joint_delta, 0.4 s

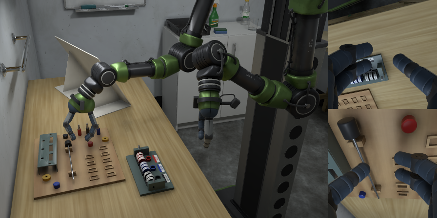R joints -9 15 81 -1 -45 -156, 667 -100 74, 19 27 -94, -97 16 -15, 30, tips 0 -24 146, 12 23 146, -12 23 146. L joints -10 -14 137 -40 -107 -123, 362 240 190, 0 0 -100, 42 91 0, 25, tips 0 22 145, 12 -20 146, -12 -21 147. Torso joints 666. Base. Camera 796 926 710, -36 -81 -47, -92 40 1

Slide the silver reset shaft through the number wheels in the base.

R525541420480581419501t500500500i500501501m500500501 L500499501500500500501t500500500i500500500m500500500 B500500500
